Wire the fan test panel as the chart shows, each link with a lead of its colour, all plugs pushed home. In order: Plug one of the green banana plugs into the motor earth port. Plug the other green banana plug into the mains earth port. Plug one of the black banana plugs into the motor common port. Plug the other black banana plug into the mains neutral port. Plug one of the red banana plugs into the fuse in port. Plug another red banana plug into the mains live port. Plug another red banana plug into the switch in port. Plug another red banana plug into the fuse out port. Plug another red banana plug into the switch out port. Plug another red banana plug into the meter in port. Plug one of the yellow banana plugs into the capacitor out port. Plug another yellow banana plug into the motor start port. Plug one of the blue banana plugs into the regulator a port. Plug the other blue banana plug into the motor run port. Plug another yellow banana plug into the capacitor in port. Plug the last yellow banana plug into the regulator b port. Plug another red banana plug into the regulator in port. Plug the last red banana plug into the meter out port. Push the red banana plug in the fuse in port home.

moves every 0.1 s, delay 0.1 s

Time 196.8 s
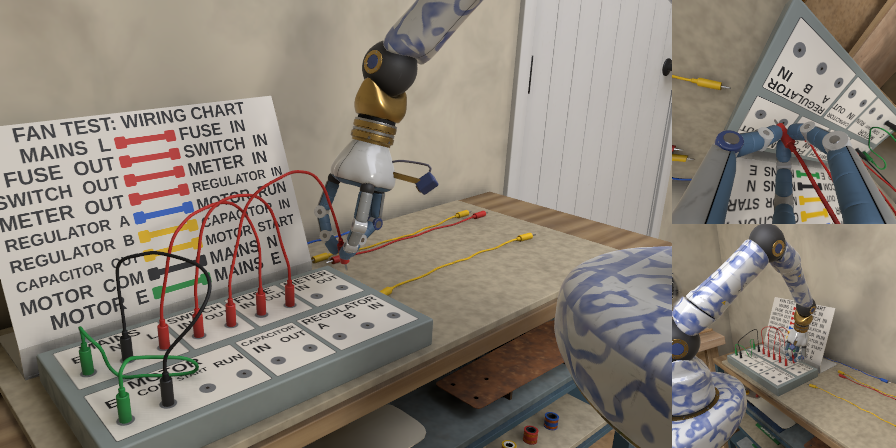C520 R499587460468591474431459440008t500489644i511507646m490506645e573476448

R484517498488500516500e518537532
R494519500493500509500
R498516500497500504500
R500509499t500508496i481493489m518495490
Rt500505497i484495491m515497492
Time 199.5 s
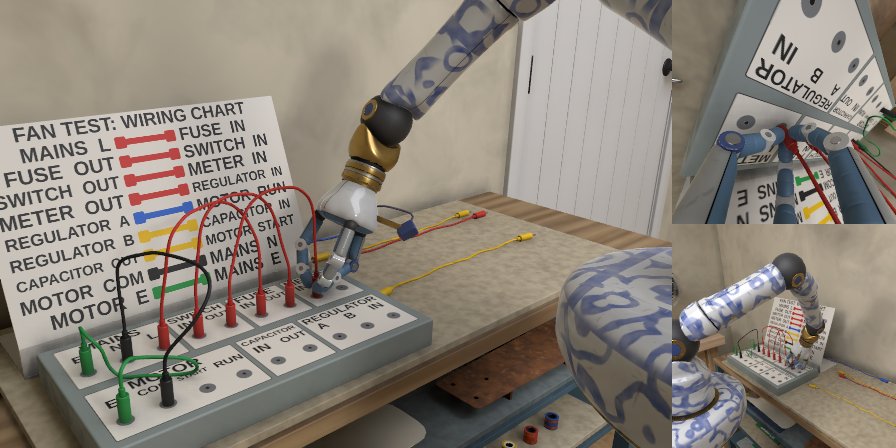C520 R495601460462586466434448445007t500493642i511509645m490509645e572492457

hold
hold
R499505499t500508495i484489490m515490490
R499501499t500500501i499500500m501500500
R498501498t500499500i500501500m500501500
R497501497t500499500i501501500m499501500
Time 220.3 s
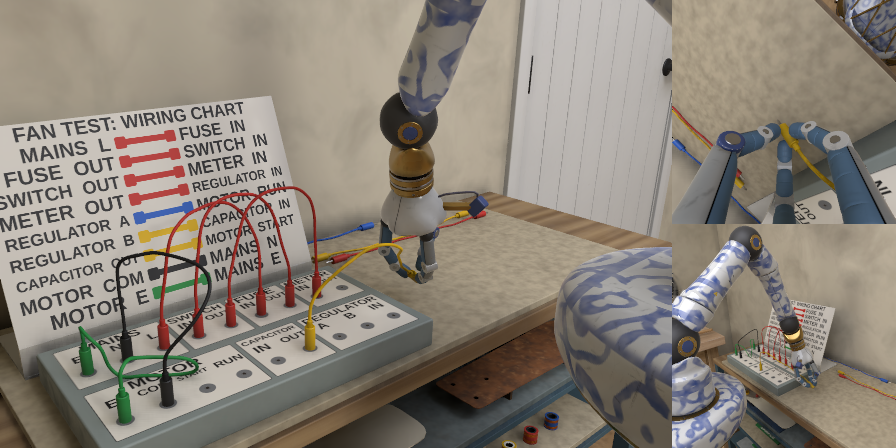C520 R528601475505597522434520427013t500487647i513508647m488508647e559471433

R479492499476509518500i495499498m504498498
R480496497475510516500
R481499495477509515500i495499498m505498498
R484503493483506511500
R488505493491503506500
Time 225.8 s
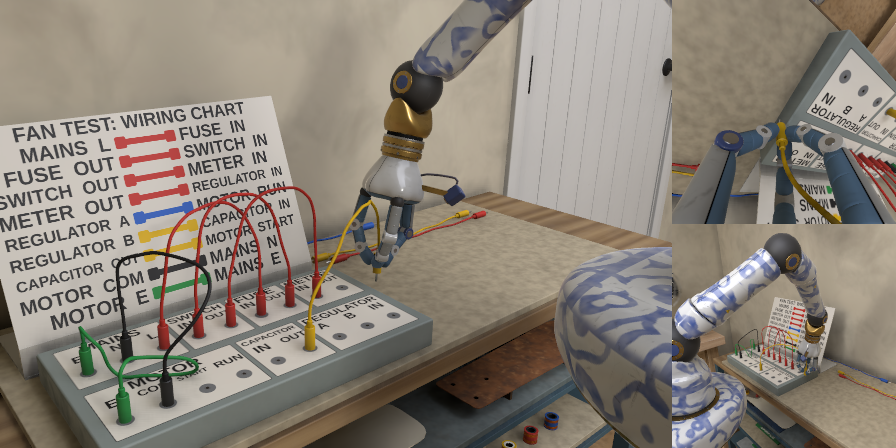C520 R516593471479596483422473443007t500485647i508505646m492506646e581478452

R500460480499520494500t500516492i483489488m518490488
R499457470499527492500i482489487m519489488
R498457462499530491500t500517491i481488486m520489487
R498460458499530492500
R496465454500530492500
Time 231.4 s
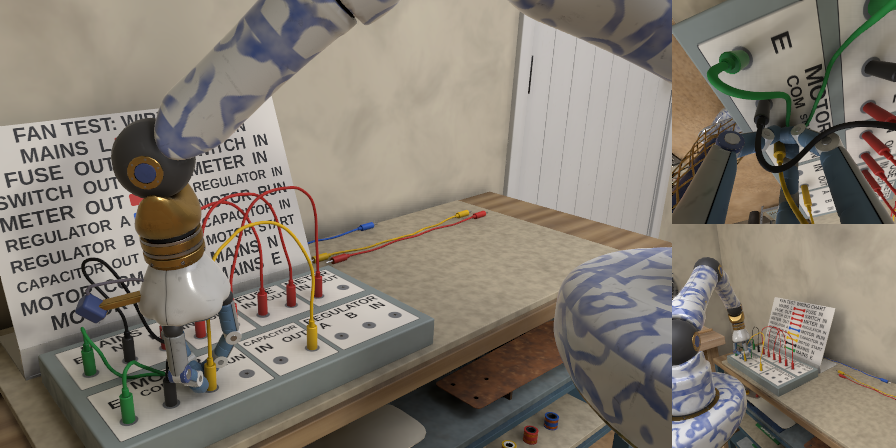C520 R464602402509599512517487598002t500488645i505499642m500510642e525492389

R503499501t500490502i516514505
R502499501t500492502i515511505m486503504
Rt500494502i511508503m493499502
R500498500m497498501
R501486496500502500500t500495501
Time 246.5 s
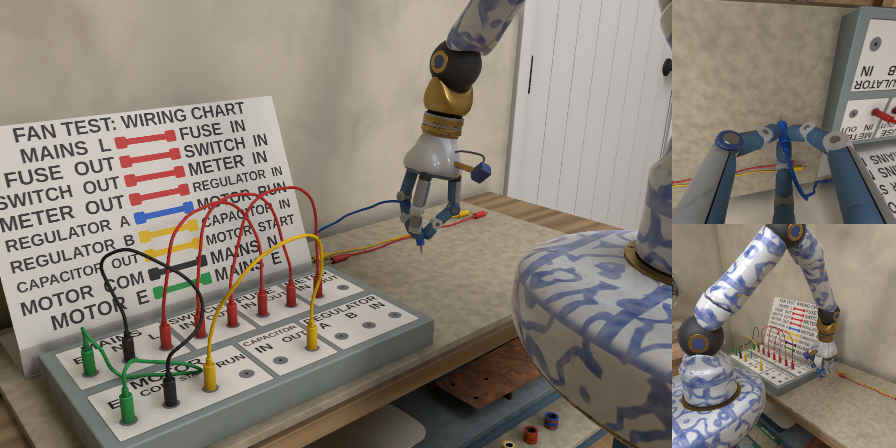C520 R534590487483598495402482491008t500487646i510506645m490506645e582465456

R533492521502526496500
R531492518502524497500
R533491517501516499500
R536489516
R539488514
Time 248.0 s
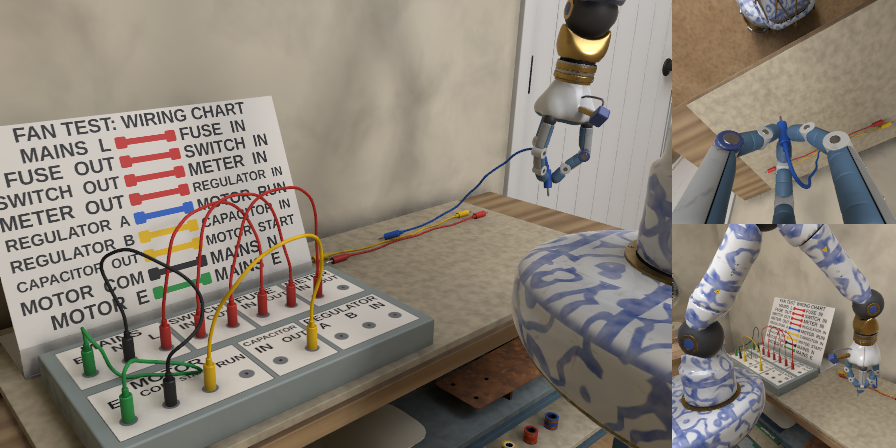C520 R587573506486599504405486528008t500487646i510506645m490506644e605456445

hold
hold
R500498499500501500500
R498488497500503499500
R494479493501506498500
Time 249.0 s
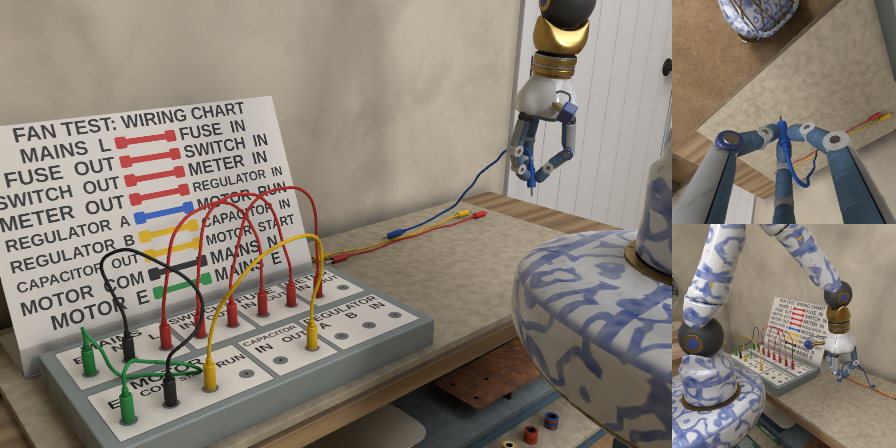C520 R572570489494599509416490553008t500487646i510506645m490506644e593448431

R459514460502518497500
R457512463502518498500
R456511464503518498500
R455511464503518498500
R455511463504519499500
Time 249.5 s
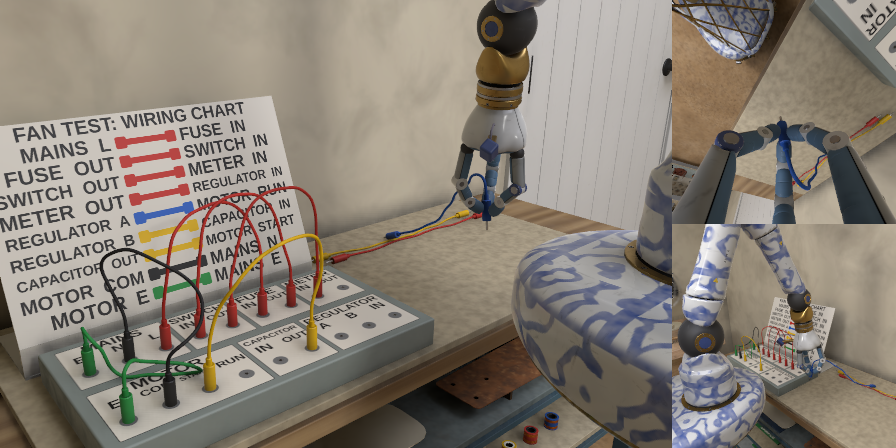C520 R550577470502599515436490576008t500487646i510506645m490506644e577448425

R455511463504519499500
R456510462504518499500
R458510459504518499500e466509483
R460510458505518500500e468510481
R462511457505518500500
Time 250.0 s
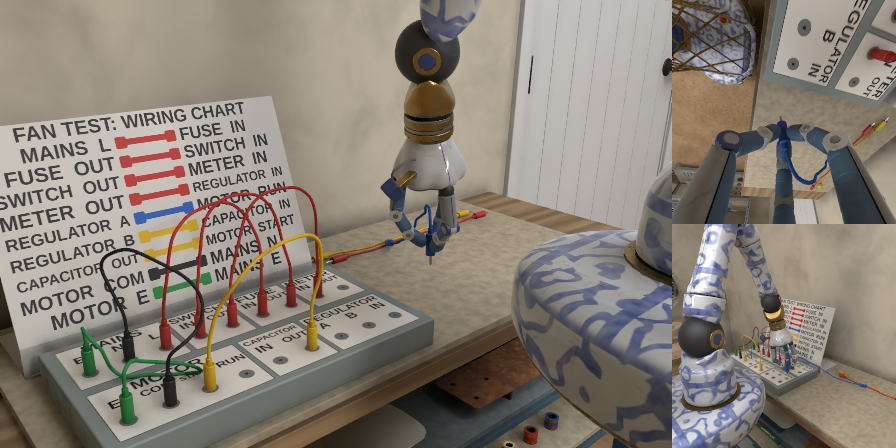C520 R528583449510597521464484592008t500487646i510506645m490506644e558452416

R462513458505517500500
R461516463506517500500
R462519470506516501500
R466518480504513501500
R472514489503509501500
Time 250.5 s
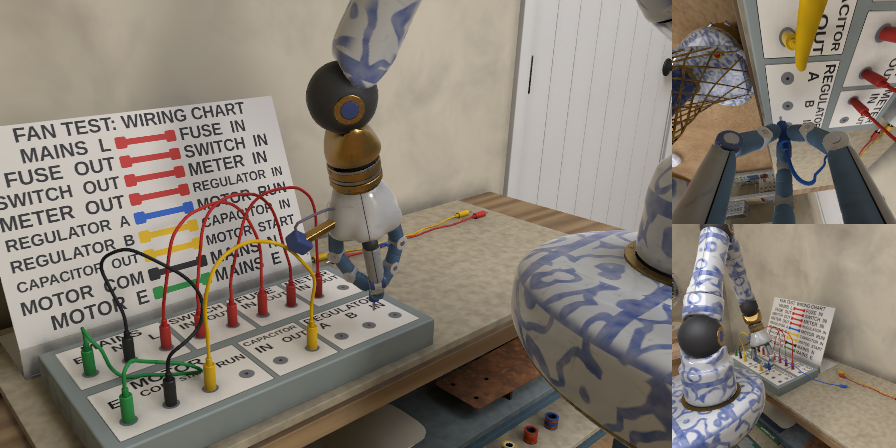C520 R509591432517595526491475596008t500487646i510506645m490506644e540462405

R479509495
R485505497
R492502499
R497501501500501500500
hold
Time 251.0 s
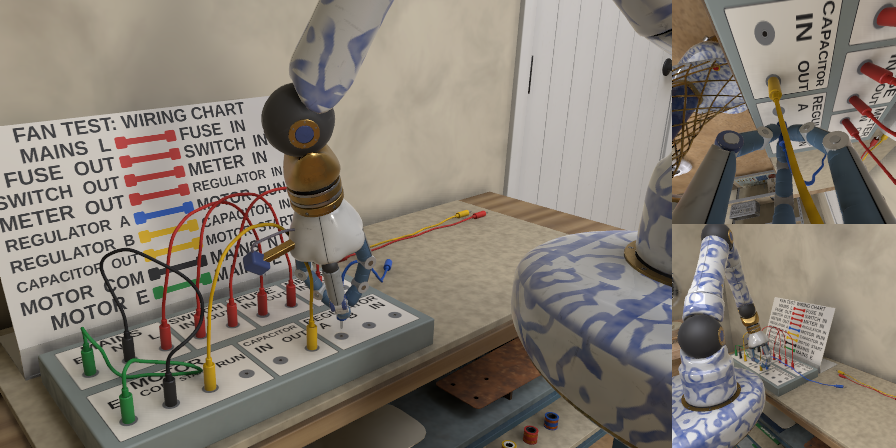C520 R502594430518595527495474596008t500487646i510506645m490506644e535467403

R500499500t500515492i483490490
hold
R501501499500499501500
R500503499
R500504499500500501500
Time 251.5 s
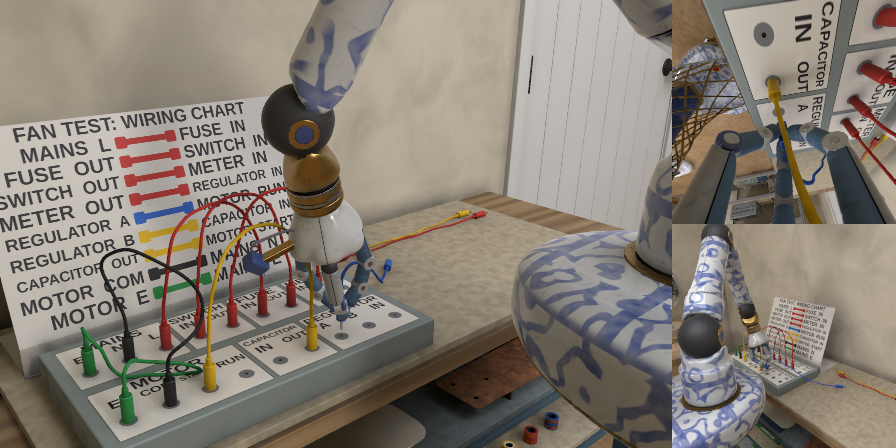C520 R502594430517595527495473596008t500487646i510506645m490506644e535467403

R499504500
R500504500
R500504500
R500505500
R500506500
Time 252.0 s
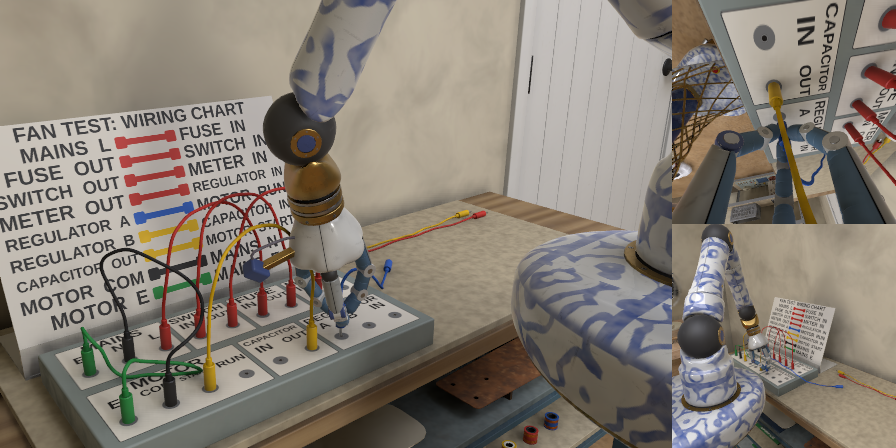C520 R502597430517595527496473596008t500487646i510506645m490506644e533468403

R500505500
hold
hold
R500503500
R500506500t500520487i476485480m523486482
R500509500t500523485i473483477m526484479
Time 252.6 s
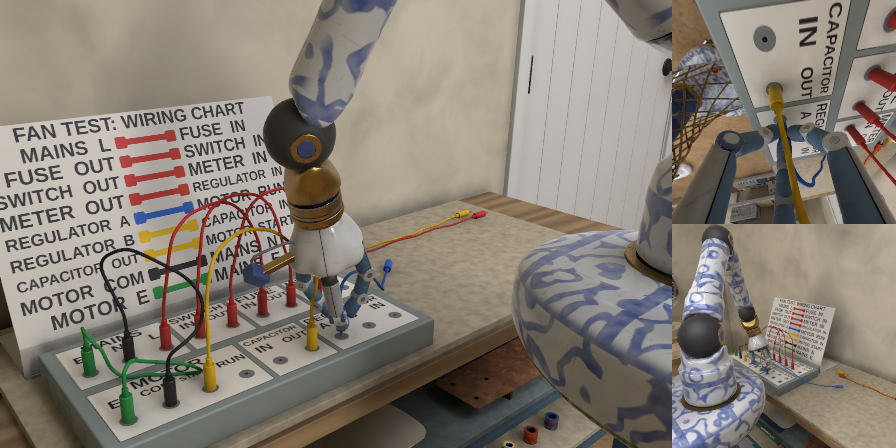C520 R502598430517595527496473596008t500488646i510507645m490506644e533469403

R500509500
R501511501
R501513501
R500514501i474483479
R500511501
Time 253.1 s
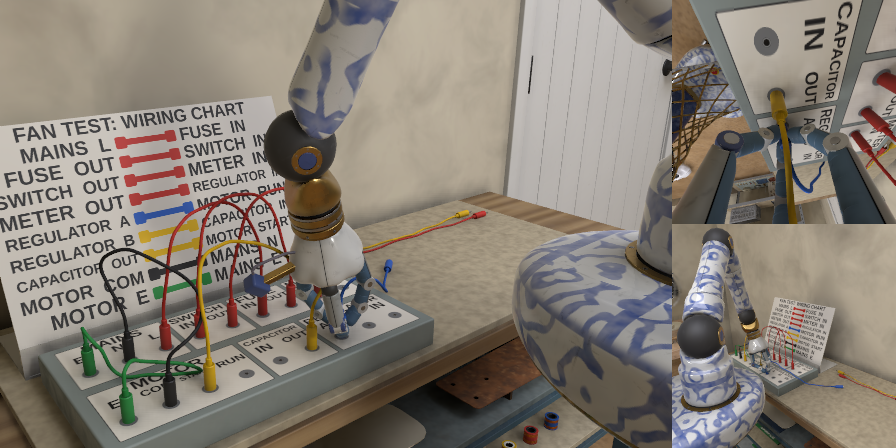C520 R502601429516595527495473596006t500490644i508508643m490506644e531471403

hold
hold
R500505502t500511495i487490492m515491491
R500502502t500499500i500499500m501500500
R501501503i501500500m500501500
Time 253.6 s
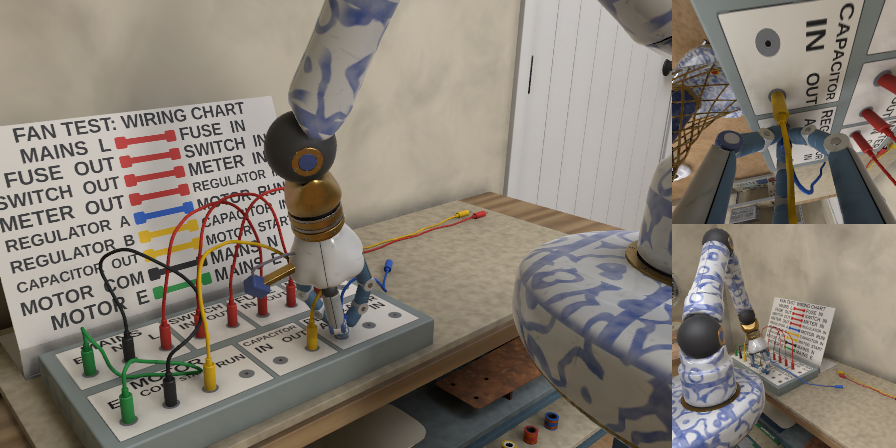C520 R502601429517595527495474596008t500489644i509509644m489506645e531471403

Rt500499500m499501500
R501501503t500499500i501501500
Rt500499500i501501500m498501500
Rt500498499i502502500m498501500
R501498500m498501500
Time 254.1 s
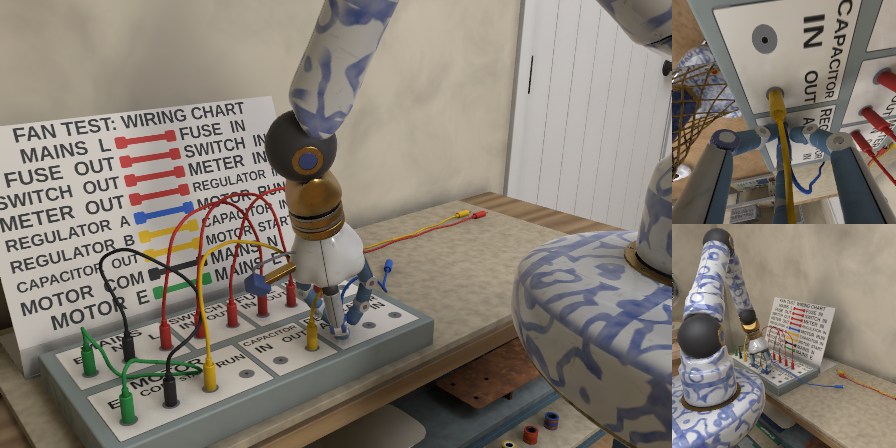C520 R502601430517595527495474596014t500485645i511511644m487508645e531471403

R504488495500498499500i501501500
R508477487499495498500
R517471475498492497500i501500500m499501500
R526470469498490497500t500500501i500498499
R535466482499493498500i495494497
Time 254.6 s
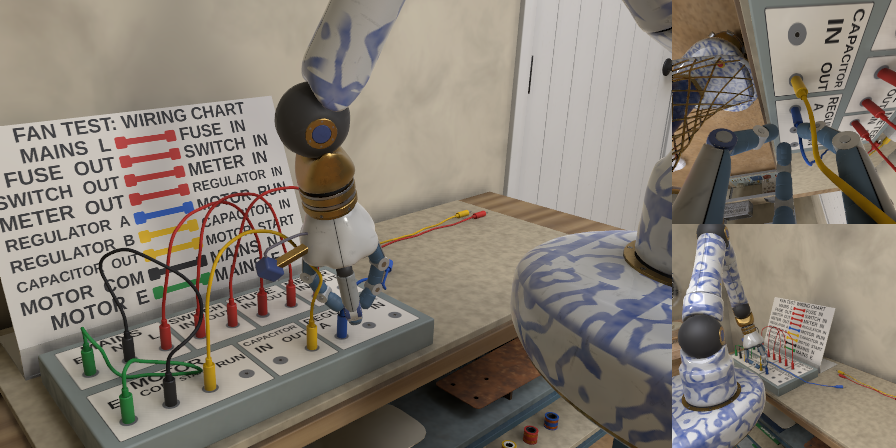C520 R508590421517595527485476596019t500484644i516513646m486509645e541461399

R537463504t500497502i500497500m498501501
R535470529499500499500t500496501i503499501m497501501
R531480543t500496502i504500502
R526488546t500497501m498501501
R521493542i502500501m498501501
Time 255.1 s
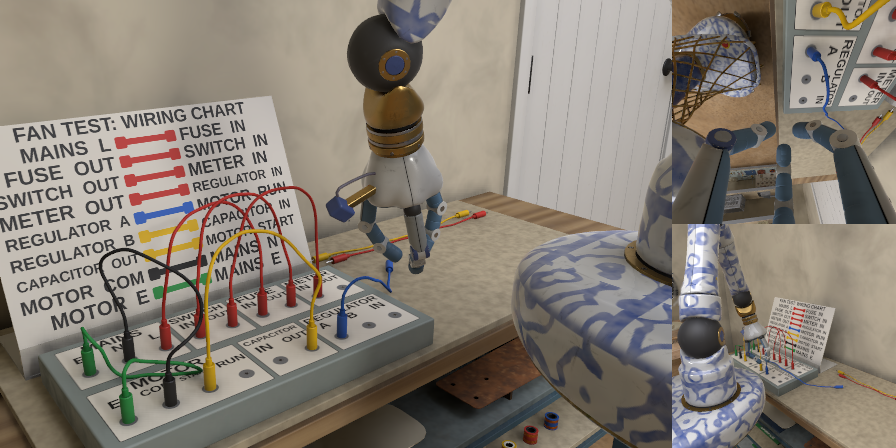C520 R524577432516595526482477596023t500480646i517510646m483510646e557451403

R513497526
R505499510
hold
hold
B500499500
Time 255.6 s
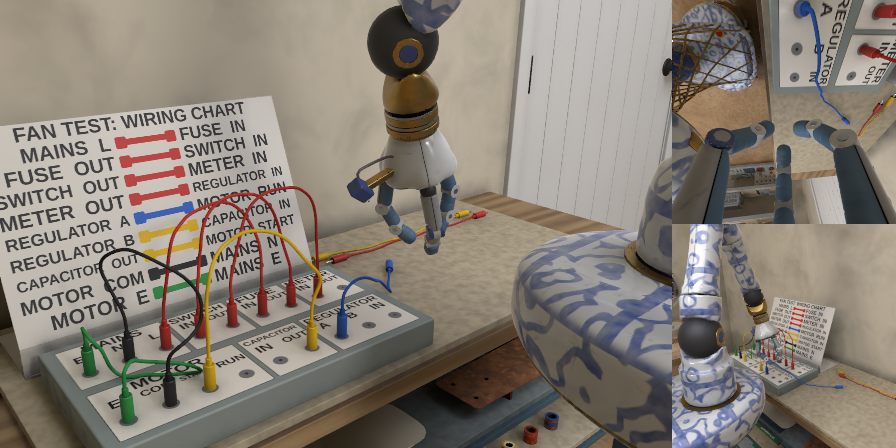C520 R528576441517595526482477596026t500479646i518510646m482510647e561449407

B500492500
B500479500
B500465500
B499458500
B499458501
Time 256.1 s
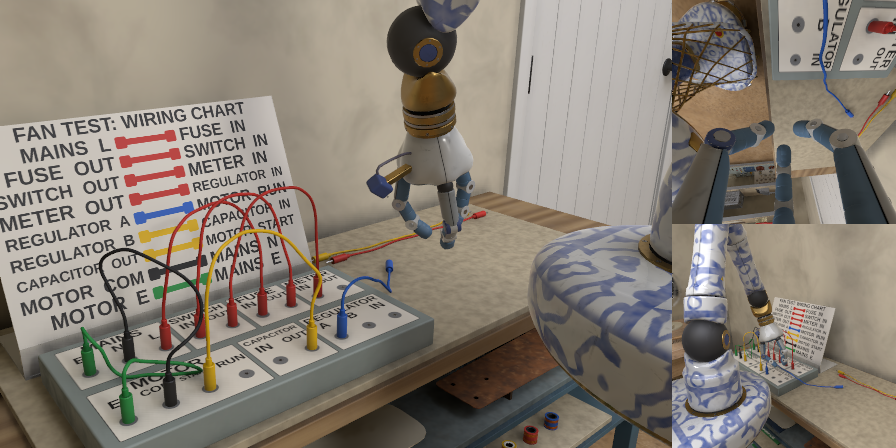C520 R538576449517595527482476596026t500479646i518510646m482510647e570449414

B499465501
B500477500
hold
hold
hold
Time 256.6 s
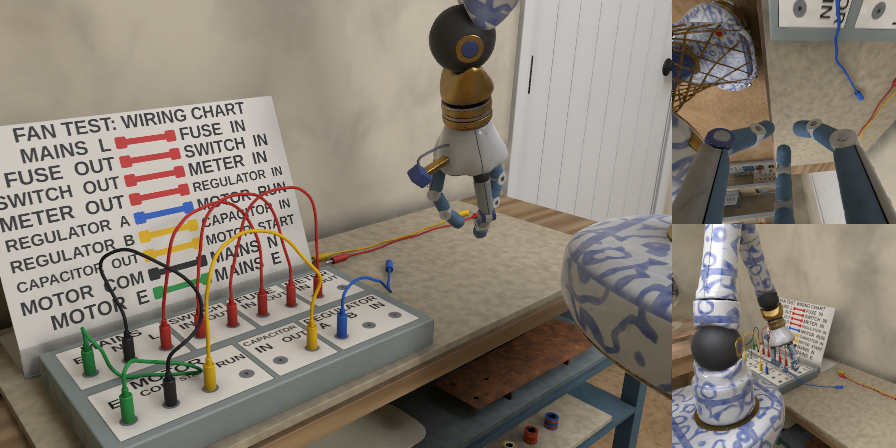C520 R546576455517595527482476596026t500479646i518510646m482510647e578449421

hold
hold
hold
R498494503500495499500
R496488508500488497500
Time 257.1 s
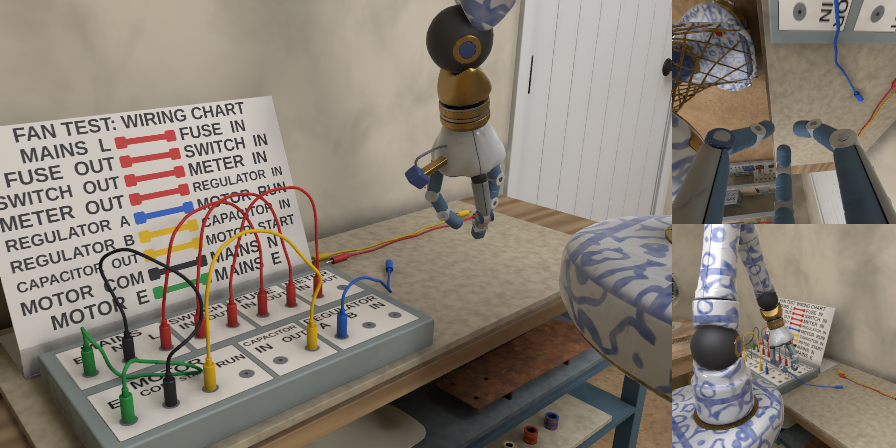C520 R546576455517595527481476595026t500479646i518510646m482510647e578449421

R493489513500480495500
R490494516500474493500
R488497518501471491500
R488498519501470490500
R488500519501470490500
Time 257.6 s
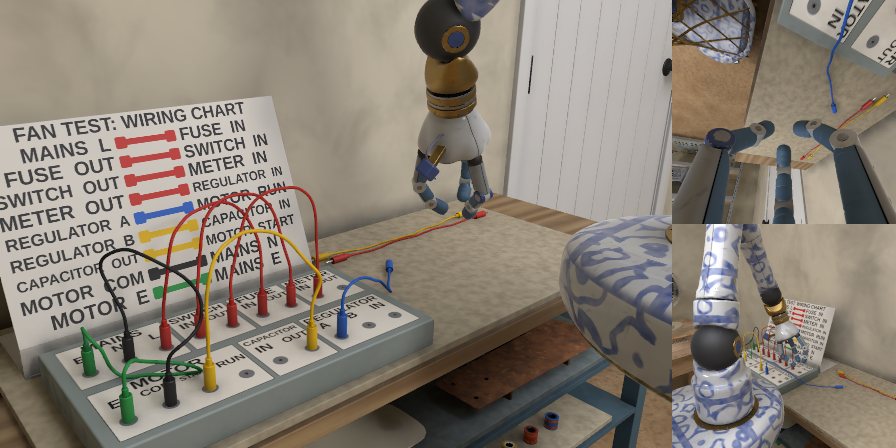C520 R541572463516593534442481579026t500479646i518510646m482510647e578449422

R489502519501470490500
R489504518501471490500
R490506517502471489500
R490509517502472488500
R490511516502472487500
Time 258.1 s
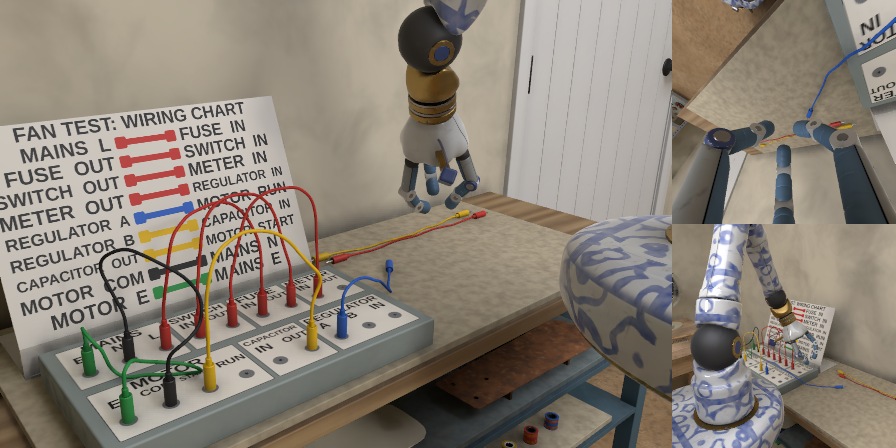C520 R535574473513589544408495538026t500479646i518510646m482510647e573452426

R490513515502472487500
R491514514502472486500
R492515514502473486500
R492515513502473485500
R493516512503473485500
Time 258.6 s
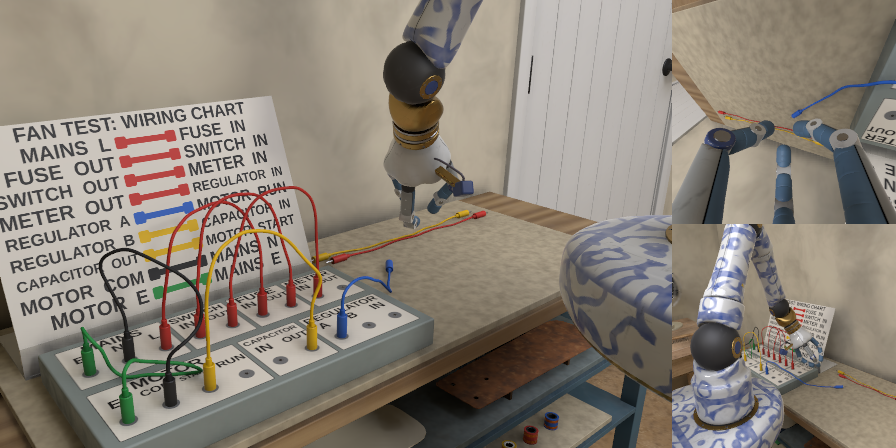C520 R530581481511584552402519490026t500479646i518510646m482510647e564459429

R493517511503473484500
R493518511503474484500
R493518512503475483500
R494518511503475482500
R494518511503475482500
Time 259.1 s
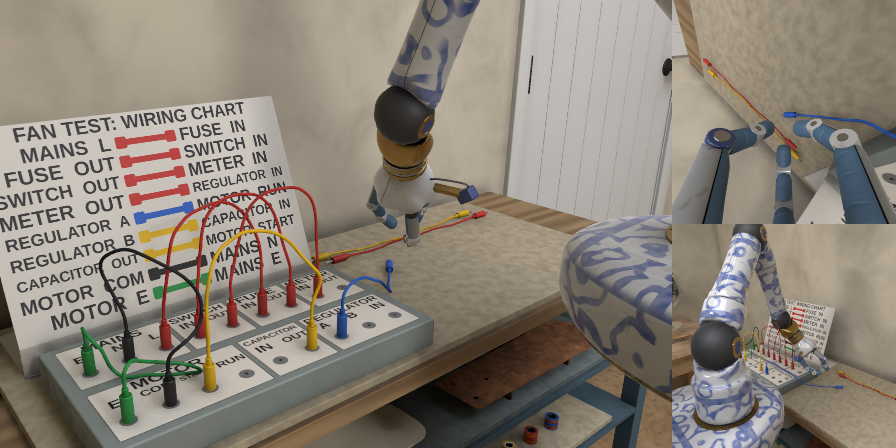C520 R527590487509579561428547450026t500479646i518510646m482510647e555467431

R493518511503475482500
R494518510503476481500
R494518510504476481500
R495518509504477481500
R496517506503482485500
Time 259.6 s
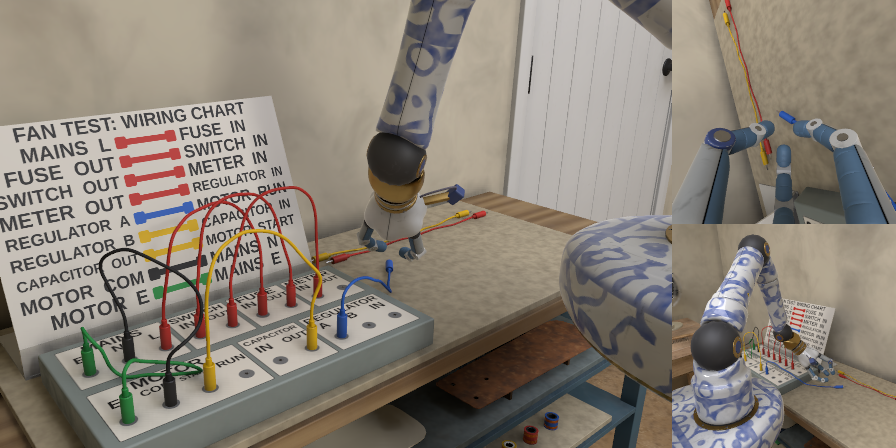C520 R523599493506572569475568431026t500479646i518510646m482510647e546478432

R498515503502488489500
R499509502501494495500
hold
R500499500500500500500
hold
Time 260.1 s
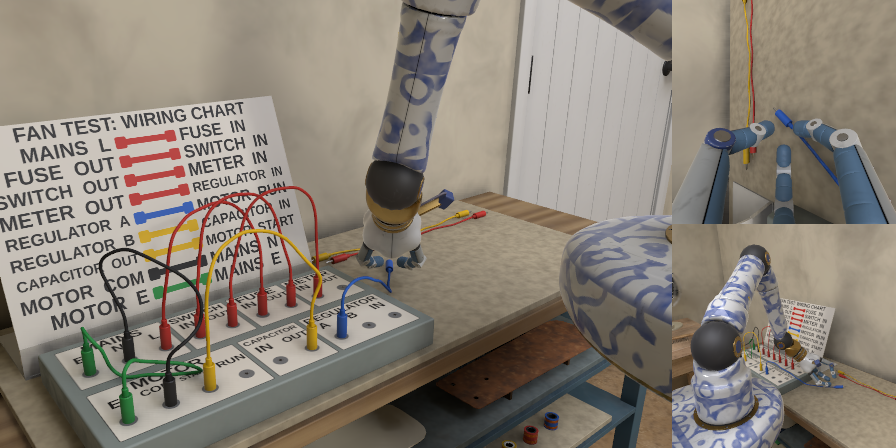C520 R522605495505570572495572431026t500479646i518510646m482510647e541485432

hold
R500503508502500500500
R501506516503500500500
R501509519503500500500
R500511516503499500500
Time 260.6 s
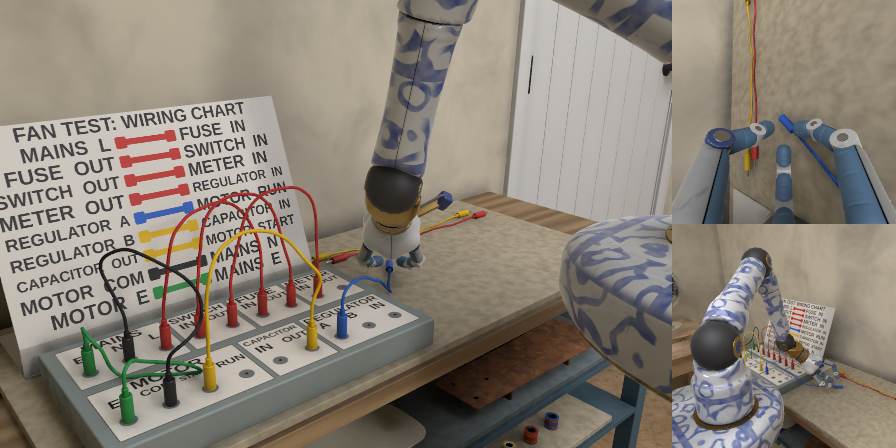C520 R522606499505568574495574433026t500479646i518510646m482510647e540487433

R501511512
R500510508t500502500i498499500m502499500
R501508503t500505500i496498500m504498500
R500506500m504498500
Rt500505500i496498500m505498500
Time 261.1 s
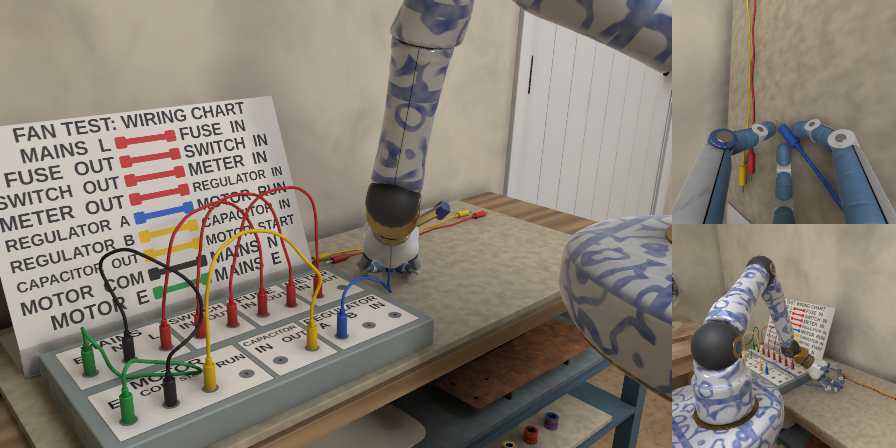C520 R523611503505566575496575434019t500483646i515508646m484508647e537493435

R500502500t500501500i498500500m502500500
Rt500504498i494497497m506498497
Rt500504498m506498497
Ri495498498
hold
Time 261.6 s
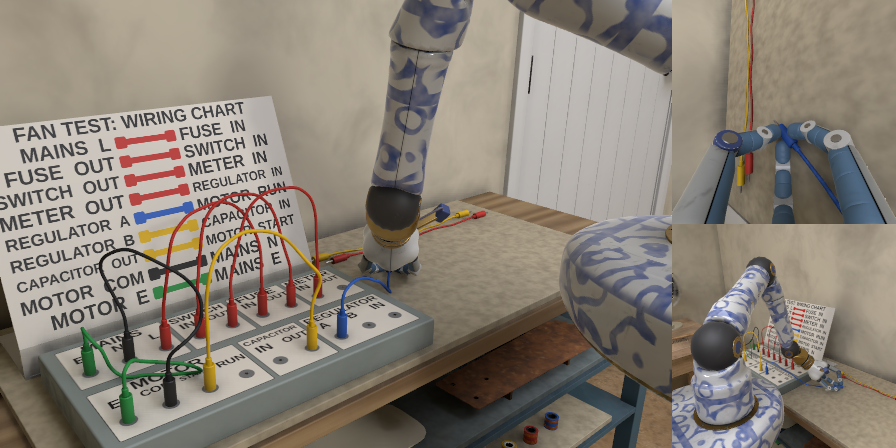C520 R523612503505566575496575434010t500488645i513506645m487506645e537494435

R500498500500501501500
R500491500497502503500
R500483500493504506500
R498480496486507511500
R497482491481510515500
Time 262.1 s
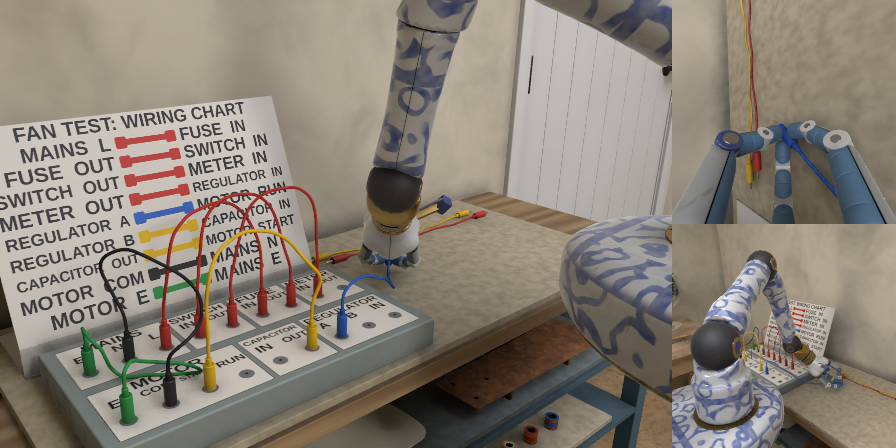C520 R522608503504571570489570430010t500489644i513506646m488505645e540489436

R495485487479512516500
R494488484477513515500
R492490482477514514500
R492491482476515513500
R491493482476515512500
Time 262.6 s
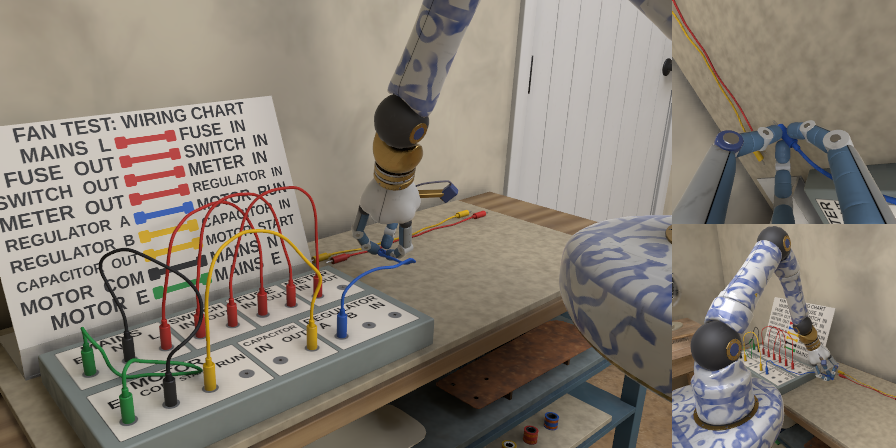C520 R519601493493593536454529416010t500489644i513505646m488505645e560472452

R491493483475515511500
R491494482475515510500
R490495482474516508500
R489498483475515507500
R488501485476514506500
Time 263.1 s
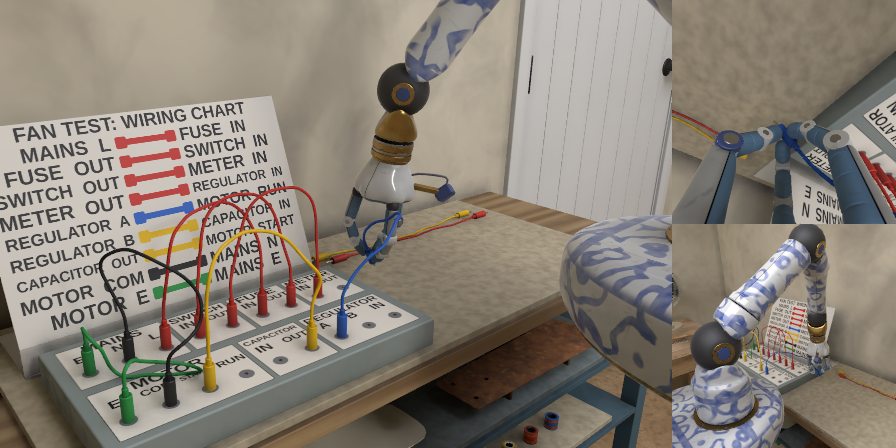C520 R514598483483598498430486429010t500489644i513505646m488505645e578477473

R488504487482510504500
R489505490490505502500
R493504494496502501500
R497502497
hold
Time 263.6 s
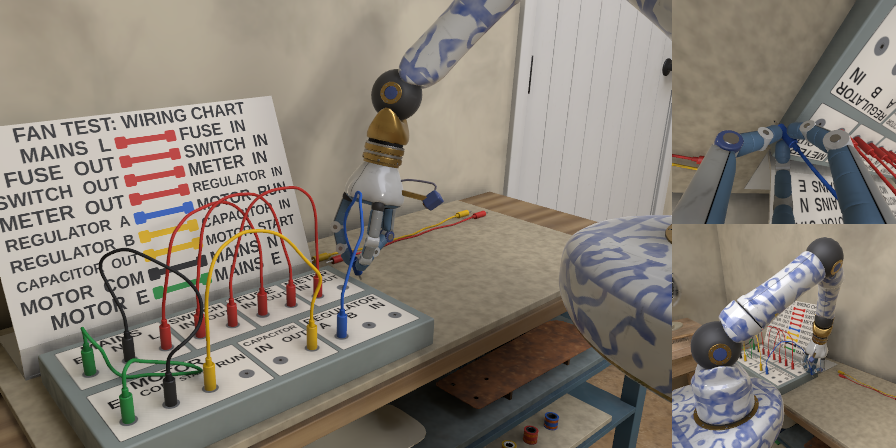C520 R509600479478596483425473440010t500489644i513505646m488505645e581484479

hold
hold
R499503499m504500499
R497506498t500499501i497500499m503500500
R496506498t500498501m502501500
R496503497i498501500
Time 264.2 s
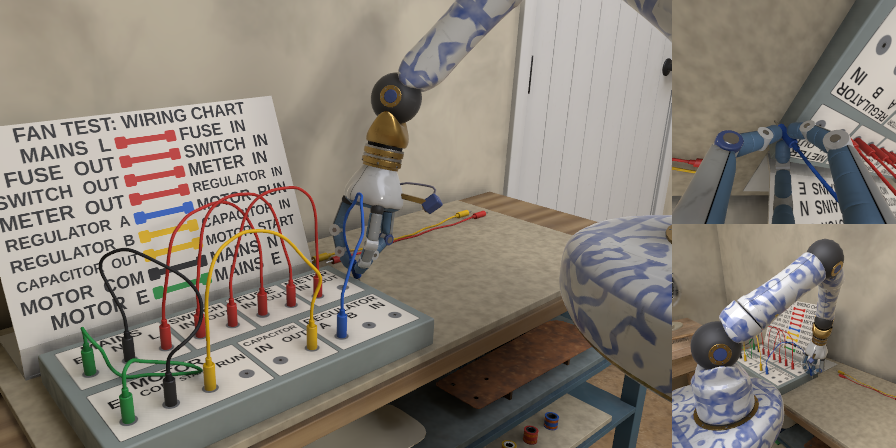C520 R508602478478596483425472440010t500488645i513505646m487506646e580485479

R497502497
R497502498i499501500m502501500
R497501497t500499501i499501500m501502500
R496500496
R496500496m500502500
